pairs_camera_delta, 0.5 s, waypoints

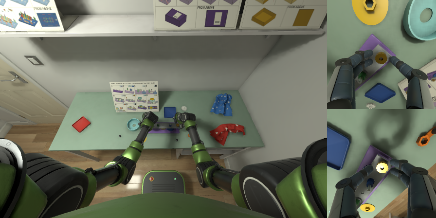R 122 133 1007, -1 53 84, 60 68 -42, 38, tips 0 -27 145, 12 27 147, -12 27 147. L -124 133 1008, 0 54 84, -60 -68 43, 38, tips 0 28 145, 12 -27 147, -12 -27 147. Base. Head 0 57. Camera 1796, 0 -54 -84

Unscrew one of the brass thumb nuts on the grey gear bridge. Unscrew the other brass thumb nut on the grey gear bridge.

R: position x=+1 y=+0 z=-1 grip=-10 thumb thumb_x=+0 thumb_y=+4 thumb_z=+0 index index_x=+0 index_y=-5 index_z=+0 middle middle_x=+0 middle_y=-6 middle_z=+0 | L: position x=+1 y=+0 z=+0 grip=-10 thumb thumb_x=+0 thumb_y=-4 thumb_z=+0 index index_x=+0 index_y=+5 index_z=+0 middle middle_x=+0 middle_y=+5 middle_z=+0 | base forward=+0 left=+0 turn_left=+0.0
